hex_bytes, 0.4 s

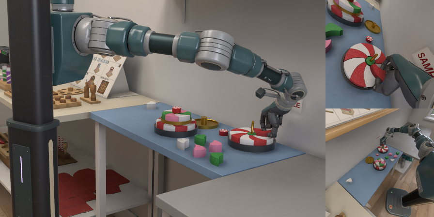R 373 468 1512, -4 100 -1, -21 0 98, 15, tips 18 26 107, 17 66 108, 7 45 63, -10 43 56, -22 42 51. Base. Camera 1307, 1 24 97, 100 -3 0

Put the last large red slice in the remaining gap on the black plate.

80A7FA8157FF80483CFFF8027BE81A7F885882E800800800800800800800800800800800800
